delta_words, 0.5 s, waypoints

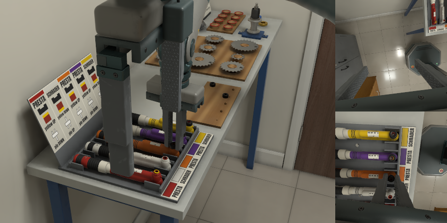R 20 635 875, 0 100 0, 88 0 -47, 19. L -20 290 426, 0 100 0, 38 0 92, 128. Base. Camera 1542, 0 53 85, 100 -1 0

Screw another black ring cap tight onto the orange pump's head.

R near 1 cw 70 close 4 L right 0 tipaway 0 B500500500
